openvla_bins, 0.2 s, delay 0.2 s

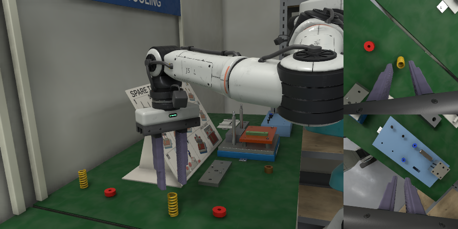R 517 -113 1257, 6 97 22, -8 -21 97, 18. L 0 145 661, 6 97 22, -90 15 -42, 39. Base. Camera 370, -6 -97 -22

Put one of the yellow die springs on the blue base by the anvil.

128 128 128 128 128 128 36 128 130 129 128 128 128 77 128 128 128
